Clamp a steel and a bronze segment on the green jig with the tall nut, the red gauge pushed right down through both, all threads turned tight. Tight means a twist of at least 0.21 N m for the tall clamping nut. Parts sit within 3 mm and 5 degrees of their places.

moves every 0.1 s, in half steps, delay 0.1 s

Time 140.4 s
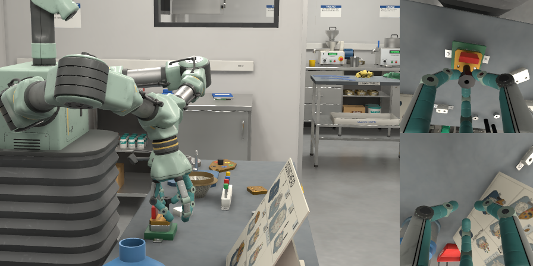C511 R488612591521598496597479490035t500474647i522513647m478513646e442529538 L476624659500600500455500589024t500520646i517489646m483489645e495542722

L499496502500634500500
L499496502498634499500
L499496502498634499500
L499498502498634499500e499544506
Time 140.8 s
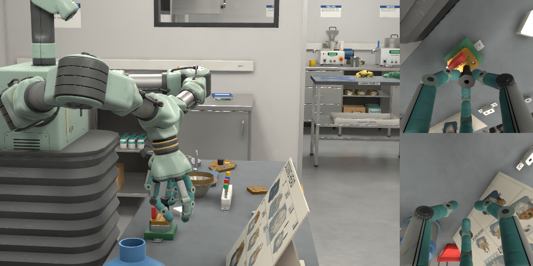C511 R488612591521598496597479490035t500474647i522513647m478513646e442529538 L476624659499600500536500593024t500520646i517489646m483489645e495550724

L499496502501634498500
L499496502500634500500i477517484e497550505
L500496500500634500500
L499498502498634499500
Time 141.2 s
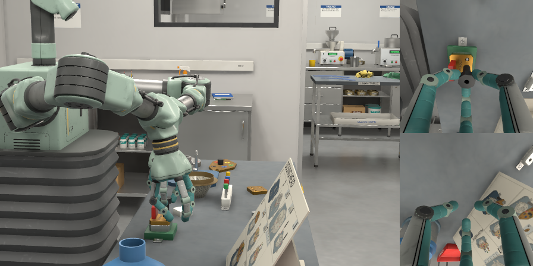C511 R488612591521598496597479490035t500474647i522513647m478513646e442529538 L476624659500600501593500536024t500520646i517489646m483489645e495557725

L499498502498634499500e495544501
L497496501498634499500
L498496499500634500500i478518484m522516485e493550500
L498496499500634500500
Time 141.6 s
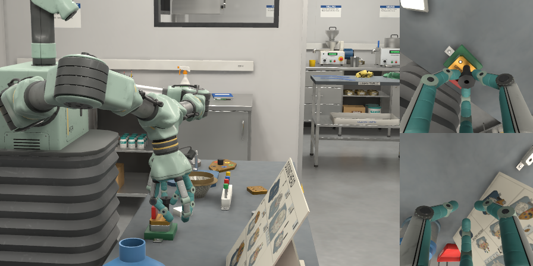C511 R488612591521598496597479490035t500474647i522513647m478513646e442530538 L476624659500600500589500455024t500520646i517489646m483489645e494565726

L497496501500634500500
L497496501498632499500e488550497
L497498501498634499500
L497498501500634500500
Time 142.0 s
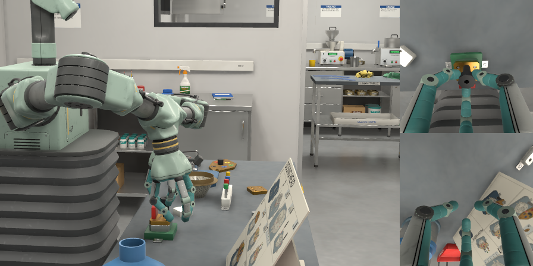C511 R488612591521598496597479490035t500474647i522513647m478513646e442529538 L476624659500600500527500404024t500520646i517489646m483489645e493573726

L497498501500634500500e486548492
L497496501500634500500
L497496501500632500500
L497496501500624500500i478519484m522516485e483546490
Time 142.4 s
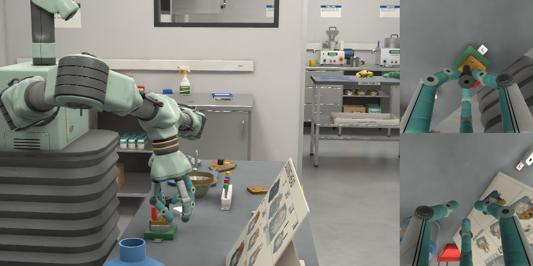C511 R488612591521598496597479490035t500474647i522513647m478513646e442529538 L476624659500600500447500415024t500520646i517490646m483490645e490582725

L496498502500616500500
L496498502500590500500e481546489
L496496502500552500500
hold
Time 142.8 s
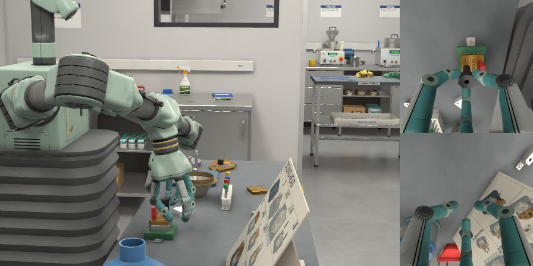C511 R488612591521598496597479489035t500474647i522513647m478513646e442529538 L476624659500600500406500466024t500520646i517490646m483490645e487589723

hold
hold
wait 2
L497496501500496500500t500489495i488510493m511508494
L497496501500490500500t500501500i499500500m501500500
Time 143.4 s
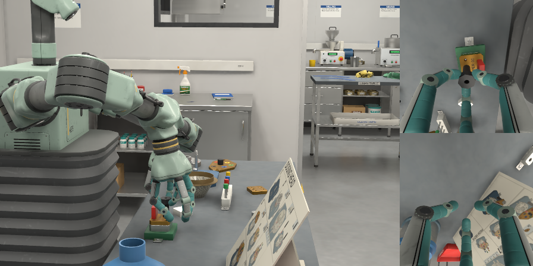C511 R488612591521598496597479490035t500474647i522513647m478513646e442529538 L476624659500600500405500469024t500520646i517490646m483490645e487591722

L496496502500474500500t500501500i501499500m499499500
L496498502500454500500t500502500i502499500m498499500
L498498503500422500500t500503500i503499500m497500500
L499498502500396500500t500506500i505497500m495499500e511474509
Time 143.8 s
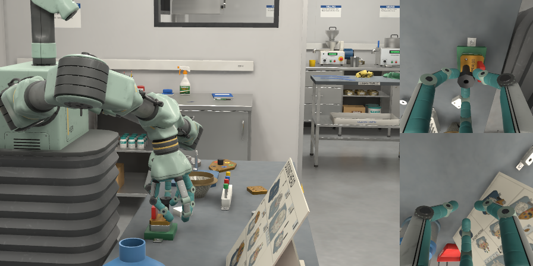C511 R488612591521598496597479490035t500474647i522513647m478513646e442529538 L476624658500600500412500452030t500522646i520488646m480487646e487589723

L501496503500378500500i505497500m495498500
L499498502500372500500m497499500e513466510
L499496502500370500500
L496498502500372500500t500501500
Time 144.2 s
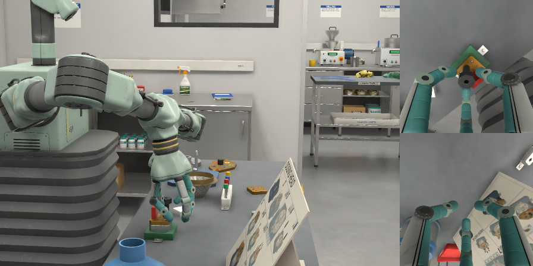C511 R488612591521598496597479490035t500474647i522513647m478513646e442529538 L476624659499600500469500405040t500528646i524486646m476486646e490583724

L498496503501372498500e512460507
L498498503501372498500
L499496502500372500500
L499496502498372499500e509458505
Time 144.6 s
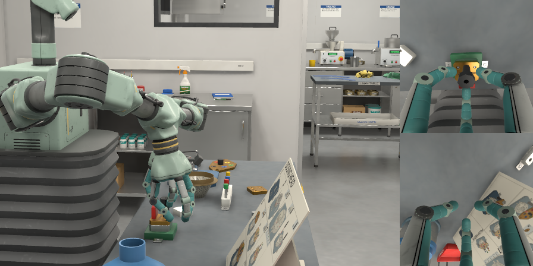C511 R488612591521598496597479490035t500474647i522513647m478513646e442529538 L476624659500600501547501412041t500529646i525485646m476486646e492575725

L499496502498372499500
L496498502500372500500
L497498501500370500500e507460500
L497498501500370500500
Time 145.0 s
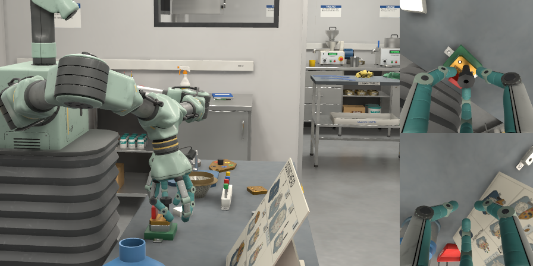C511 R488612591521598496597479490035t500474647i522513647m478513646e442529538 L476624659500600500596500472041t500529646i525485646m476486646e494567726

L497496501500372500500
L498496503500372500500e504460498
L498496503500372500500
L498498503500370500500
